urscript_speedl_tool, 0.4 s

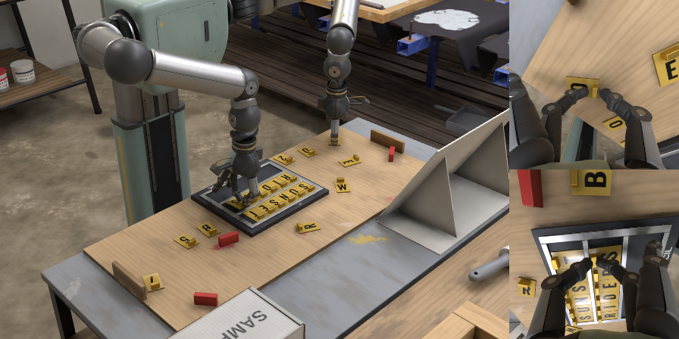R -58 929 1419, -6 100 1, -67 -5 74, 3, tips 0 -11 144, 23 84 143, 0 9 146, -23 81 144. L 213 950 1775, 1 100 6, -15 6 -99, 17, tips 0 19 145, 23 -102 130, 0 -16 147, -23 -99 132. Base. Camera 987, -2 51 86, 100 3 0

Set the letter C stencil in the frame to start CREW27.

speedl(in_tool([-0.004, 0.006, 0.011, -0.09, 0.00, 0.00]), a=5) # right
rq_move(255) # right
set_thumb([0.000, 0.000, 0.000]) # right
set_index([0.000, 0.000, 0.000]) # right
set_middle([0.000, 0.000, 0.000]) # right
set_ring([0.000, 0.000, 0.000]) # right
speedl(in_tool([0.000, 0.000, 0.006, 0.00, 0.00, 0.00]), a=5) # left
rq_move(248) # left
set_thumb([0.000, -0.011, 0.000]) # left
set_index([0.000, 0.000, 0.000]) # left
set_middle([0.000, 0.014, 0.000]) # left
set_ring([0.000, 0.000, 0.000]) # left
set_base([0.000, 0.000, 0.000])
